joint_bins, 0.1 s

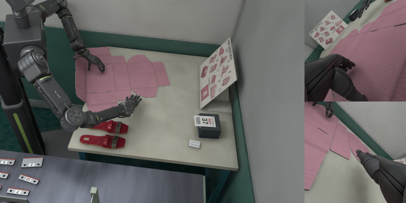R joints 34 52 -53 82 105 -40 -62, 527 -226 820, 12 21 -97, 50 83 24, 24, tips 46 87 62, 23 120 81, 4 126 89, -15 122 82, -34 103 71. L joints 72 63 -123 126 -4 -37 83, 385 173 820, 9 -6 -99, -84 53 -11, 81, tips 13 11 103, 17 -88 105, 3 -90 105, -11 -90 102, -24 -88 86. Torso joints 758. Base. Camera 248 -1333 2045, 24 66 -71, 95 -29 6

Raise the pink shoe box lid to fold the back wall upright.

127 127 128 126 128 129 126 72 128 128 128 128 128 128 128 125 131 128 128 128 128 128 128 121 130 132 128 116 127 134 255 128 128 128 128 128 128 128 128 128 128 128 128 128 128 128 128 128 128 128
